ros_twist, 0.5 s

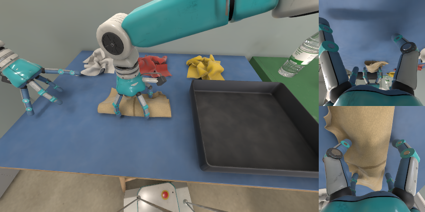R 422 30 23, -2 1 -100, -52 85 1, 112, tips 0 -63 123, 63 0 123, 0 63 123, -63 0 123. L 482 283 45, -11 -45 -89, 84 44 -33, 110, tips 0 62 123, 96 0 109, 0 -61 123, -96 0 109. Base. Head -9 52. Camera 151 -11 343, 61 -9 -79, -15 -99 0

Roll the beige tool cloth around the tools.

right_twist: {linear: {x: 0.005, y: -0.002, z: -0.016}, angular: {x: 0.00, y: 0.00, z: 0.00}}
right_gripper: {position: 0.114}
right_thumb: {thumb_x: 0.000, thumb_y: 0.000, thumb_z: 0.000}
right_index: {index_x: 0.000, index_y: 0.000, index_z: 0.000}
right_middle: {middle_x: 0.000, middle_y: 0.000, middle_z: 0.000}
right_ring: {ring_x: 0.000, ring_y: 0.000, ring_z: 0.000}
left_twist: {linear: {x: 0.000, y: 0.000, z: 0.000}, angular: {x: 0.00, y: 0.00, z: 0.00}}
left_gripper: {position: 0.110}
left_thumb: {thumb_x: 0.000, thumb_y: 0.000, thumb_z: 0.000}
left_index: {index_x: 0.000, index_y: 0.000, index_z: 0.000}
left_middle: {middle_x: 0.000, middle_y: 0.000, middle_z: 0.000}
left_ring: {ring_x: 0.000, ring_y: 0.000, ring_z: 0.000}
cmd_vel: {linear: {x: 0.000, y: 0.000}, angular: {z: 0.000}}
head: {pan: 0.00, tilt: 0.00}
